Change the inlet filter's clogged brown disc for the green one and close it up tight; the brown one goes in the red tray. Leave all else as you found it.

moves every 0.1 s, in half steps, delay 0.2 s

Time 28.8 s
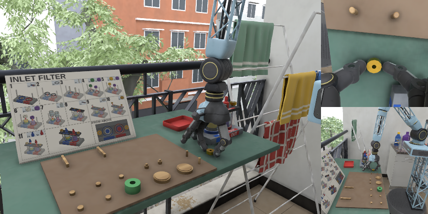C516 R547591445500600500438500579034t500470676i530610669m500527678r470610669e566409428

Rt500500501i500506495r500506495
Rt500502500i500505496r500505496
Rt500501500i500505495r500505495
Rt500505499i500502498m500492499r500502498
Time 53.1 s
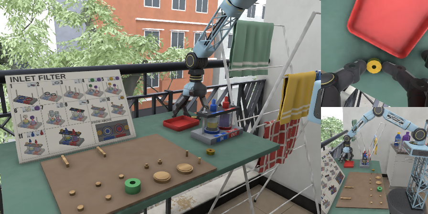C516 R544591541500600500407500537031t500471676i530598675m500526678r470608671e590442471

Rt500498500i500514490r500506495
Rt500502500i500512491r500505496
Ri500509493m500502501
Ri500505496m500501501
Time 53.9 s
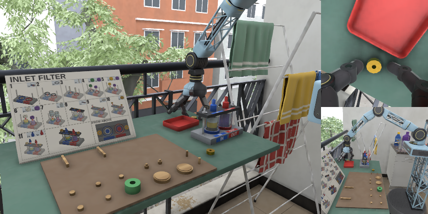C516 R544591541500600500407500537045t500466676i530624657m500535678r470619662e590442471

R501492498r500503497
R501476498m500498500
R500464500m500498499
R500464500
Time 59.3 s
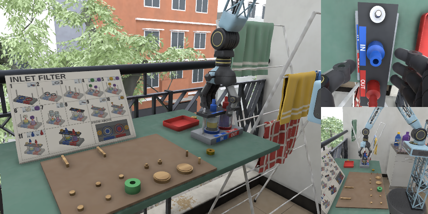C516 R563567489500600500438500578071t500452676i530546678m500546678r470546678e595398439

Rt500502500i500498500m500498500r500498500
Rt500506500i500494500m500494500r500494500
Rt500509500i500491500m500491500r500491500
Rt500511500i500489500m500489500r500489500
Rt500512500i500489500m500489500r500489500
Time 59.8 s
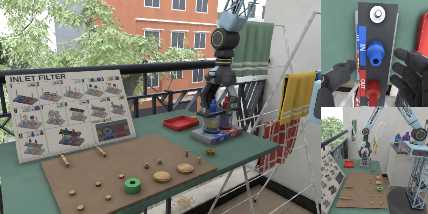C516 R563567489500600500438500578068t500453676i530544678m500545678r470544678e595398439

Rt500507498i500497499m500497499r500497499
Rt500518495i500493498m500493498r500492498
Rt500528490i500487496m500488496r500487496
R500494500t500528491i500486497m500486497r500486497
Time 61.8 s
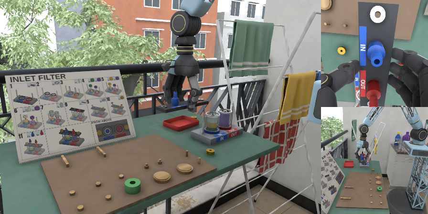C516 R520555464501600500439500579052t500462675i530537678m500537678r470537678e577395419

R401520441502500501500
R399520440502502501500
R401520441
R400520443
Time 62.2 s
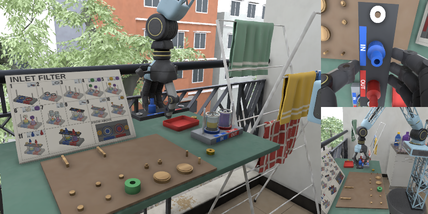C516 R500560452501600500440500580052t500462675i530537678m500537678r470537678e565401414

R400520443
R401520441499502502500
R400522443
R400520443
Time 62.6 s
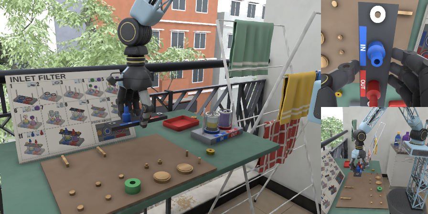C516 R480564440501600500441501581052t500462675i530537678m500537678r470537678e553409407

R400520443
R404520444501502502500
R417520450
R433522459
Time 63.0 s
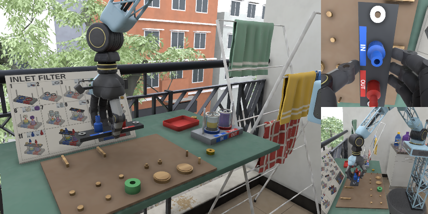C516 R459568429501600500442501581052t500462675i530537678m500537678r470537678e541420401

R458526475
R477528487
R492518498
hold
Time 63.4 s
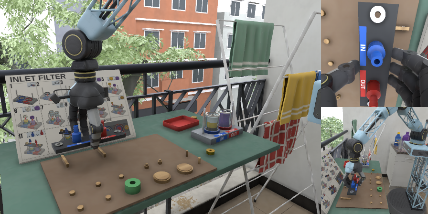C516 R447574421500600500442500582052t500462675i530537678m500537678r470537678e533430396

hold
hold
hold
hold
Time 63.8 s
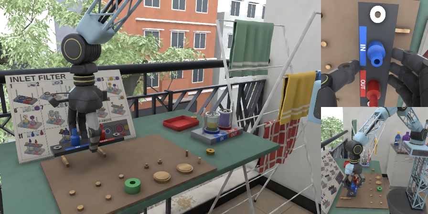C516 R447575421500600500442500582052t500462675i530537678m500537678r470537678e532432396

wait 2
R493508510
R481518521
R469524533
R464524537
R472524531500500500500
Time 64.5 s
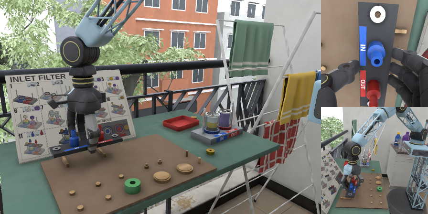C516 R444578424500600500442500582052t500462675i530537678m500537678r470537678e531434397

R482528520
R492530506
R498526501
R502516501
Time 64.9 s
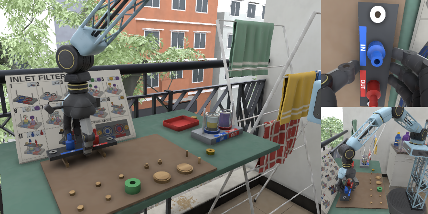C516 R439583429500600500442501582052t500462675i530537678m500537678r470537678e527444401

hold
hold
hold
hold
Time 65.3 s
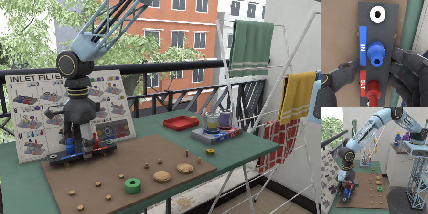C516 R439587429500600500442500582052t500462675i530537678m500537678r470537678e526447401

R500500500
R500504500
R500506500
R500508500
hold
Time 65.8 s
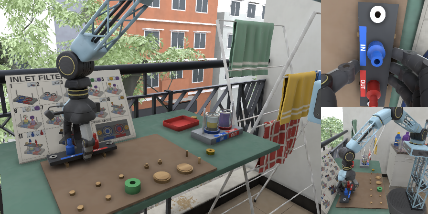C516 R439587429500600500442500582052t500462675i530537678m500537678r470537678e526447401

R500498500
hold
hold
R502498501
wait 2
Rt500525493i500485497m500485497r500484496
Rt500512498i500493499m500493499r500493499
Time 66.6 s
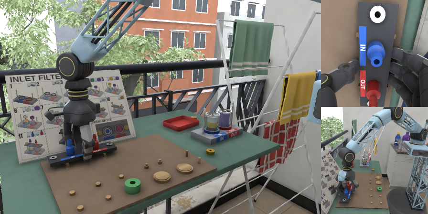C516 R439588429500600500442500582052t500462675i530537678m500537678r470537678e526448401

Rt500499500i500500501m500500501r500500501
R502500499i500501500m500501500r500501500
hold
R501500498t500500499i500501499m500501499r500501499
Rt500499500i500502500m500502500r500502500
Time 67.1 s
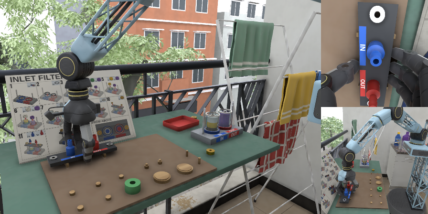C516 R439588429500600500442500582056t500459676i530538678m500538678r470538678e526448401

Rt500495500i500506500m500506500r500506500
Rt500491500i500508500m500508500r500508500
Rt500492500i500506500m500506500r500506500
Rt500495500
hold
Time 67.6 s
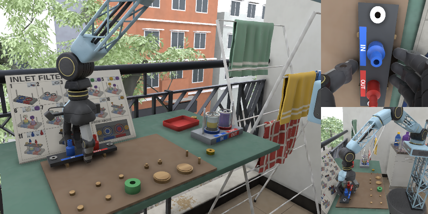C516 R439588429500600500442500582067t500454675i530545678m500545678r470544678e526448401

hold
R502484501
R502460501
R500428500
R500408500
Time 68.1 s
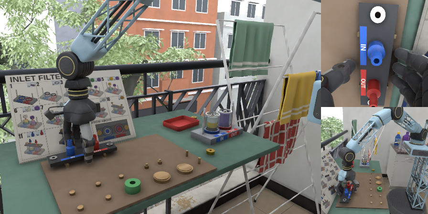C516 R439586429500600500442500582071t500451675i530546678m500546678r470546678e526447401

R500402500
R500406500
R502426501
R500446500
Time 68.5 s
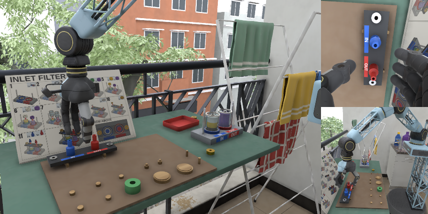C516 R439568429499600500442500582072t500451675i530546678m500546678r470546678e530437400

R500472500
R500488500
hold
hold
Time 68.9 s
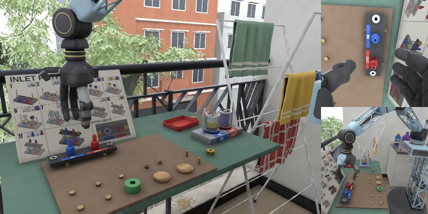C516 R439559429500600500442500582072t500451675i530546678m500546678r470546678e534430399

Rt500499501i500502501m500501501r500502500
Rt500491503i500512501m500509502r500513501
Rt500476505i500539500m500524504r500540500
Rt500467503i500566485m500536501r500566486
Rt500465498i500558483m500535498r500558483
Ri500534485r500533485
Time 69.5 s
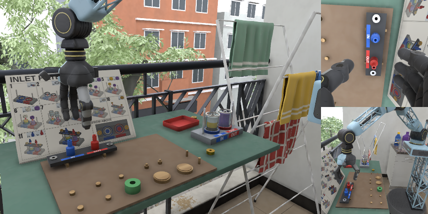C516 R439559429500600500442500582081t500447677i530553679m500551679r470553679e534430399

Rt500486496i500516490r500515489
Ri500510492r500510491
Ri500508493r500509493
R502494501t500501499m500498499
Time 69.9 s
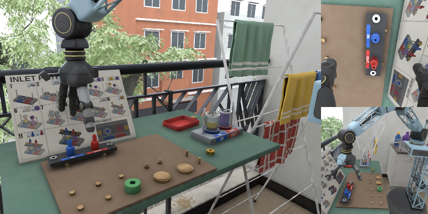C516 R439559429500600500442500582152t500411677i530616664m500589679r470616664e534430399

R503476503t500506500m500495500
R513460506t500509500m500492500
R531460514t500510500i500501500m500490500
R553474524t500510499m500489499
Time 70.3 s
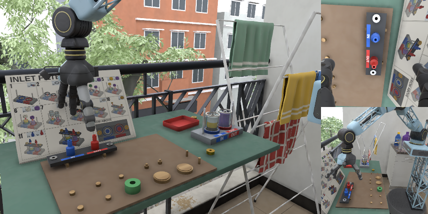C516 R439557429500600500442500582152t500410676i530624657m500587678r470625657e534429399

R576486538t500509499m500490499
R595494545t500507499m500490499
R605496548500498500500t500506500m500490500
R606496549t500506500m500489500
